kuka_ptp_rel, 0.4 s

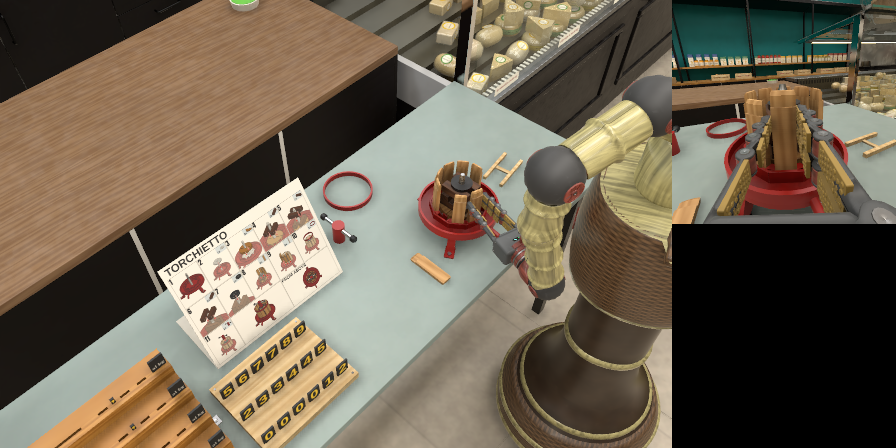R joints -53 55 42 101 -88 90 18, 439 86 152, 78 -63 1, -63 -78 0, 31. Torso joints 414. Base. Camera 249 1228 1415, 31 -57 -76, -91 -42 -5

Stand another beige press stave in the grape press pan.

PTP_REL {A1 -0.07, A2 0.34, A3 0.04, A4 -0.19, A5 -0.03, A6 0.05, A7 -0.24}
GRIP(21.0)
